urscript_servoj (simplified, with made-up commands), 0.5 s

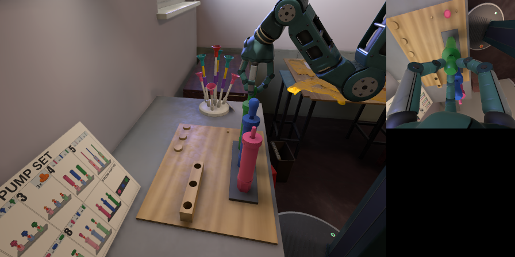R joints -19 3 134 -24 -103 -153, 390 59 273, 0 1 -100, -94 35 0, 24, tips 0 -20 152, 18 11 151, -17 10 152. Torso joints 840. Base. Camera 218 687 549, 45 -69 -56, -85 -53 -2
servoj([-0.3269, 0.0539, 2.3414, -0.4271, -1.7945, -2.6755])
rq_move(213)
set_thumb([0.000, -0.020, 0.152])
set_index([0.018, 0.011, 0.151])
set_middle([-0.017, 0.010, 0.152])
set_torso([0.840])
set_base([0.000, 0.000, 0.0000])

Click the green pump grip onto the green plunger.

servoj([-0.2989, 0.1329, 2.3723, -0.4230, -1.8891, -2.7402])
rq_move(177)
set_thumb([0.000, -0.032, 0.152])
set_index([0.029, 0.017, 0.152])
set_middle([-0.029, 0.016, 0.152])
